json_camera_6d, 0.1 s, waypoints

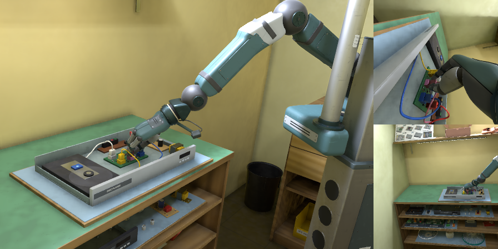R -156 79 1053, -54 67 52, -65 5 -75, 2, tips 12 35 124, 17 60 126, 7 45 63. Base. Camera 490, 10 -94 -33
{"arm": {"position": [-0.156, 0.079, 1.053], "rotation": [0.530, 0.745, -0.405, -0.654, 0.055, -0.755], "gripper": 0.002, "thumb": [0.012, 0.035, 0.124], "index": [0.017, 0.060, 0.126], "middle": [0.007, 0.045, 0.063]}, "base": [0.000, 0.000, 0.000]}

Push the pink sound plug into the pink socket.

{"arm": {"position": [-0.158, 0.087, 1.057], "rotation": [0.518, 0.744, -0.422, -0.660, 0.034, -0.750], "gripper": 0.000, "thumb": [0.017, 0.056, 0.116], "index": [0.020, 0.037, 0.117], "middle": [0.007, 0.045, 0.063]}, "base": [0.000, 0.000, 0.000]}
